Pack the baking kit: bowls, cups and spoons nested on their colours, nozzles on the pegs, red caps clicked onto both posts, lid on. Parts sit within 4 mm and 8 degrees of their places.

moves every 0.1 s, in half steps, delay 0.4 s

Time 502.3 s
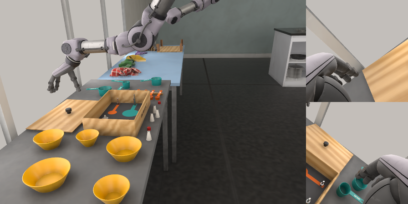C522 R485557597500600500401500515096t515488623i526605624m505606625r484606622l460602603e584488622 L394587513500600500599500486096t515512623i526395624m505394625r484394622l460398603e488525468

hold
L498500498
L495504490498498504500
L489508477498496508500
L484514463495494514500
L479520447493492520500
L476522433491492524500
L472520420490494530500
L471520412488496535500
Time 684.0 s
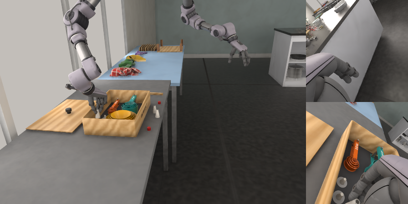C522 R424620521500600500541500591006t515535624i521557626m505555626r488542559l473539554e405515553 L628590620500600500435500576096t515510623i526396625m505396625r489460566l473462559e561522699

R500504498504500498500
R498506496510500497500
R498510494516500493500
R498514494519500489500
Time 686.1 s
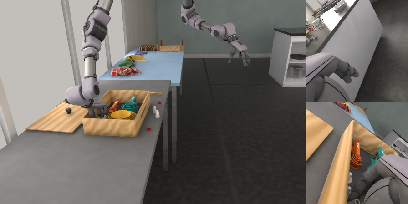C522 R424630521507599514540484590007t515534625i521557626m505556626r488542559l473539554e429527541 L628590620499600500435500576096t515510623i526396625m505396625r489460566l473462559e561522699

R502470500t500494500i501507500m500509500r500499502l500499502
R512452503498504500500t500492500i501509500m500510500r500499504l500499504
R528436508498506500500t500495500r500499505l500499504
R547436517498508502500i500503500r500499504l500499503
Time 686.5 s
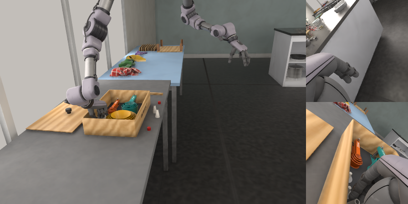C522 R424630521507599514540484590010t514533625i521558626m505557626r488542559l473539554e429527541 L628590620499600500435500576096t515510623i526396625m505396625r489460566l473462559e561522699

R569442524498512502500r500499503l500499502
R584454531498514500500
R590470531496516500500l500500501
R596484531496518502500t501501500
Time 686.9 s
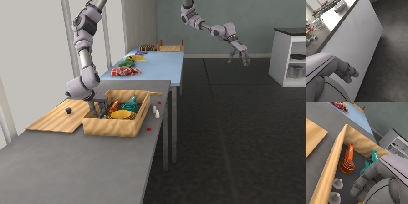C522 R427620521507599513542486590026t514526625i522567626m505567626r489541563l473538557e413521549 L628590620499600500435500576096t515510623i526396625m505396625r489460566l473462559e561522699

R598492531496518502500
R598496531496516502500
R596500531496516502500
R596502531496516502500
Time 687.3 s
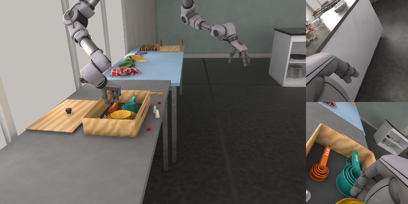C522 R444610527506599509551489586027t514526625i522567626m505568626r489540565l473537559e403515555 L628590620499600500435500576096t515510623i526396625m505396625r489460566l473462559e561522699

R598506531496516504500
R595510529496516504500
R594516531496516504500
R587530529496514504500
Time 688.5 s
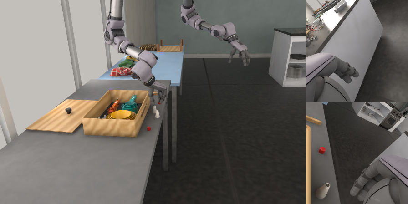C522 R498621544500600500575500566026t515526625i522567626m505568626r489540566l473538559e444538586 L628590620500600500435500576096t515510623i526396625m505396625r489460566l473462559e561522699

R498522498
R500536498
R500544498
R500538500
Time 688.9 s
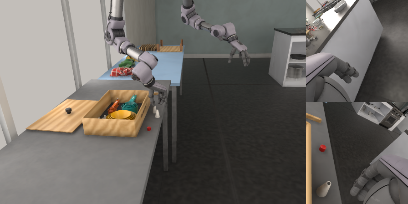C522 R498622544500600500576500566026t515526625i522567626m505568626r489540566l473538559e444538586 L628590620499600500435500576096t515510623i526396625m505396625r489460566l473462559e561522699

R500524500
R500512502
R500504500
hold
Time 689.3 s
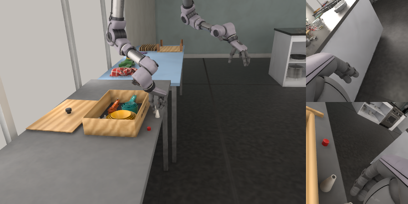C522 R498629544500600500575500566026t515526625i522567626m505568626r489540566l473538559e447539583 L628590620500600500435500576096t515510623i526396625m505396625r489460566l473462559e561522699

hold
Rt500503500i500497500m500497500
Rt500506500i499494500m500494500
Ri499494500
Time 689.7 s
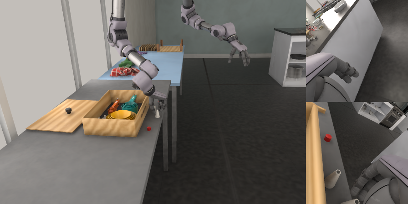C522 R498633544500600500576500566026t515526625i522567626m505568626r489540566l473538559e448540582 L628590620499600500435500576096t515510623i526396625m505396625r489460566l473462559e561522699

Rt500505500i499493500m500494500
Rt500505500i499493500m500494500
Rt500505500i499493500m500494500
Rt500505499i499493499m500494499
Rt500500499i500498499m500494499
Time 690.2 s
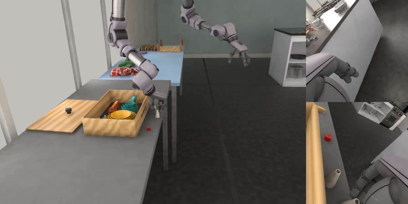C522 R498633544500600500576500566016t515531625i522562626m505563626r489540566l473538559e448540582 L628590620499600500435500576096t515510623i526396625m505396625r489460566l473462559e561522699

Rt500504499i500496499m500498499
Rt501510497i500495498m500498498r500501499l500500499
R500498500t501509498m500500499r500500497l500500498
R500486500i500496499m500499499l500500497
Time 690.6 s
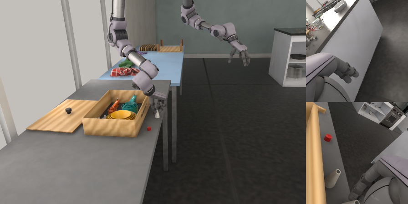C522 R498632544500600500576500566007t515534625i521556626m505557626r489540566l473538559e448540582 L628590620499600500435500576096t515510623i526396625m505396625r489460566l473462559e561522699

R500468500t501506499r500500497
R500440500m500498499l500501498
R496418500
R484410497500496500500
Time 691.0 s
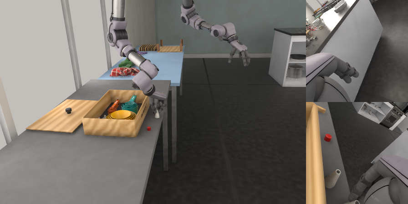C522 R498632544500600500576500566006t515535625i521556626m505556625r489540564l473538558e448540582 L628590620499600500435500576096t515510623i526396625m505396625r489460566l473462559e561522699

R466410494500494500500t501507498i500494498m500497499r500501499l500500499
R441430489502490500500t501508498r500501498
R419452486502486500500l500500498
R407474483500484500500l500501499
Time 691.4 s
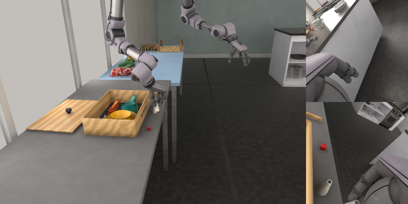C522 R498620544500600500575500566006t515535625i521556626m505556625r489540562l473538556e443538587 L628590620499600500435500576096t515510623i526396625m505396625r489460566l473462559e561522699

R401492483500482500500t502508498r500500499
R399500482502482500500
R397500482502482500500
R399500482500484500500
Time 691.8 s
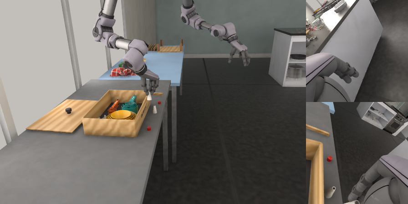C522 R483604541500600499569500572006t515535625i521556626m505556625r488541560l473538554e419529580 L628590620499600500435500576096t515510623i526396625m505396625r489460566l473462559e561522699

R401500483500484500500
R401500483500482500500
R401504483500482500500
R403518483500484502500
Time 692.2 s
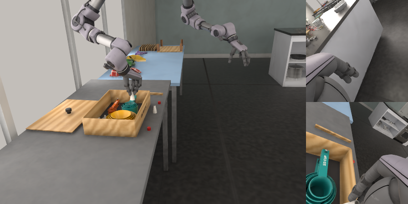C522 R464603538500600500560500580006t515535625i521556626m505556625r488541559l473539554e405519570 L628590620499600500435500576096t515510623i526396625m505396625r489460566l473462559e561522699

R413534483500486502500
R435558488500488500500
R456574492500492500500
R480564499
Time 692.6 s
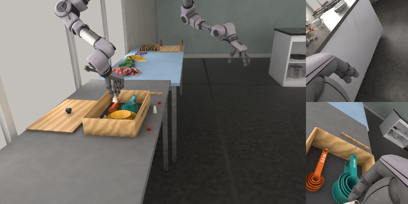C522 R442603534500600500549500587006t515535625i521556626m505556625r488541559l473539554e393503558 L628590620499600500435500576096t515510623i526396625m505396625r489460566l473462559e561522699

R494542502500498502500
R500520500
R502506500
hold
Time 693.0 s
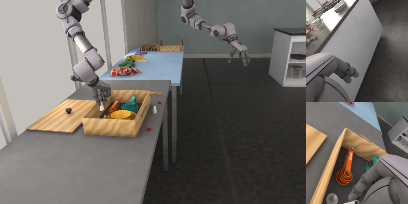C522 R426615531501600500541500591006t515535625i521556626m505556625r488541559l473539554e397509559 L628590620500600500435500576096t515510623i526396625m505396625r489460566l473462559e561522699

hold
R500510498502500500500
R500522498506500502500
R502530500
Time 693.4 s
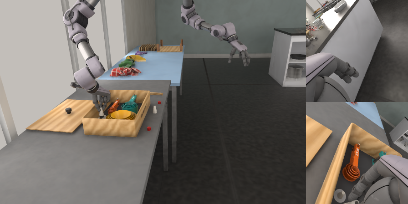C522 R426621531500600500540500591006t515535625i521556626m505556625r488541559l473539554e402515560 L628590620500600500435500576096t515510623i526396625m505396625r489460566l473462559e561522699

R502534500502500500500
R500530500
R502522500
R500512500
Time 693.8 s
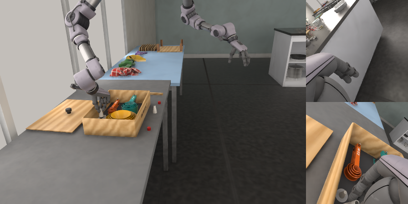C522 R425623531499600502540499591006t515535625i521556626m505556625r488541559l473539554e405517560 L628590620499600500435500576096t515510623i526396625m505396625r489460566l473462559e561522699

hold
hold
Rm500499500
Rt501506498i500495498
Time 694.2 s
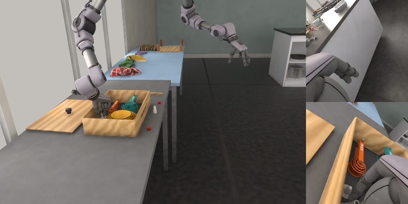C522 R426629531499600503540498591006t515535625i521556626m505556625r488541559l473539554e412523559 L628590620500600500435500576096t515510623i526396625m505396625r489460566l473462559e561522699

R500502500t500502500i500498500
Rt500499500i500501500m500500499
R500502500m500501500
Rt500499500
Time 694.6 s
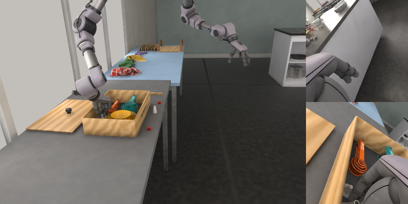C522 R426630531499600503540498591006t515535625i521556626m505556626r488541559l473539554e412523559 L628590620499600500435500576096t515510623i526396625m505396625r489460566l473462559e561522699

Rt500499500i500501500m500502500
R500496500t500497500i500503500m500504500
R500482500t500495499i501508499m500507499r500499502l500499502
R504466502t500493499i501510499m500509500r500499504l500499503
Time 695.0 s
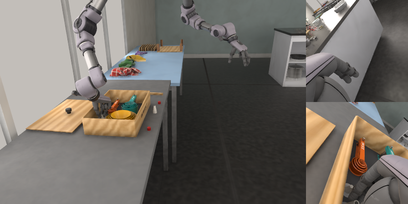C522 R426630531499600503540498591008t515533625i521557626m505557625r488541559l473539554e412523559 L628590620499600500435500576096t515510623i526396625m505396625r489460566l473462559e561522699

R520442507r500499505l500499504
R541426514500502500500t500497500r500500504l500499503
R565434526r500500503l500499502
R584448535500504498500l500500502
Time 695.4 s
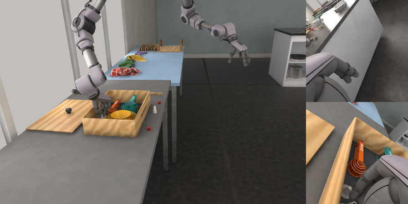C522 R426627531499600503540498591017t515530625i522562626m505562625r489541560l473539555e411522560 L628590620499600500435500576096t515510623i526396625m505396625r489460566l473462559e561522699

R594466539500504498500l500500501
R596480539500504498500r500500501
R602490540498504498500
R600498538498504500500
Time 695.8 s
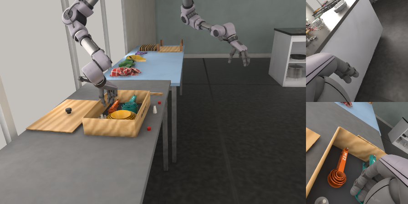C522 R437613536499600502541499591027t515526625i522568625m505567625r489540565l473537559e400513562 L628590620499600500435500576096t515510623i526396625m505396625r489460566l473462559e561522699

R602502538500504500500
R600504538500504500500
R600510540498504500500
R598518539
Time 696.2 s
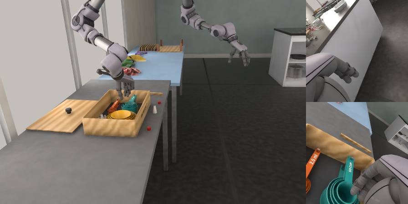C522 R458609544500600501544499590027t515526625i522568625m505567625r489540566l473538559e406520573 L628590620500600500435500576096t515510623i526396625m505396625r489460566l473462559e561522699

R588534535500502500500
R578546530498504500500
R549544521
R520536509
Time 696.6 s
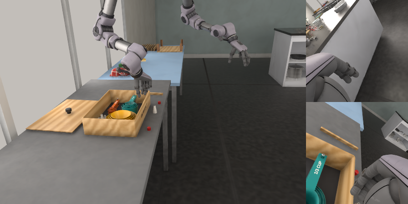C522 R481611553500600500547500588027t515526625i522568625m505567625r489540566l473538559e428533589 L628590620500600500435500576096t515510623i526396625m505396625r489460566l473462559e561522699

R504522500
hold
hold
hold
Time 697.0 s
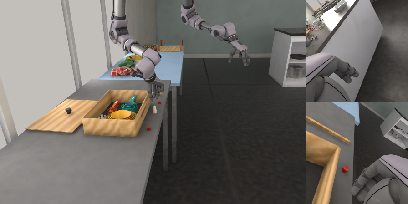C522 R494620558500600500548500588027t515526625i522568625m505567626r489540566l473538559e448537596 L628590620500600500435500576096t515510623i526396625m505396625r489460566l473462559e561522699

hold
R500512500
R500524500
R502538500
R502546498
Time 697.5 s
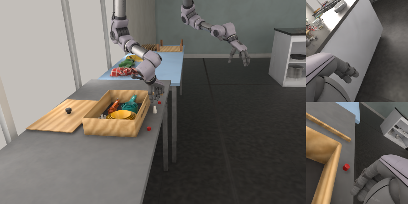C522 R495622558500600500548501588027t515526625i522568625m505567626r489540566l473538559e450537596 L628590620499600500435500576096t515510623i526396625m505396625r489460566l473462559e561522699

R502540498
R500526500
R500512502
hold
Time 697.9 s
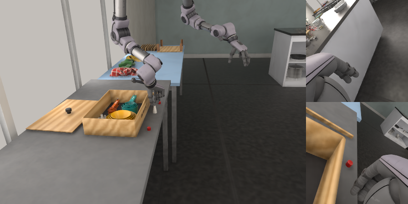C522 R495628558500600500548500588027t515526625i522568625m505567626r489540566l473538559e451538594 L628590620499600500435500576096t515510623i526396625m505396625r489460566l473462559e561522699

R500500500
hold
Rt500503500i500498500m500498500
Rt500506500i499495500m500495500
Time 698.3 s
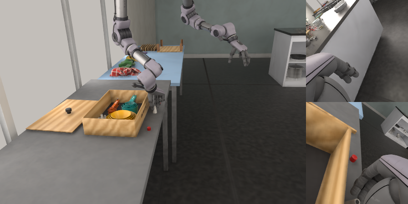C522 R495633558500600500548501588027t515526625i522568625m505567626r489540566l473538559e453539591 L628590620499600500435500576096t515510623i526396625m505396625r489460566l473462559e561522699

Rm500495500
Rt500505500i499494500m500494500
Rt500505500i499494500m500494500
Rt500505500i499494500m500494500
Rt500505500i499494500m500494500
Rt501500500i500499500m500494500
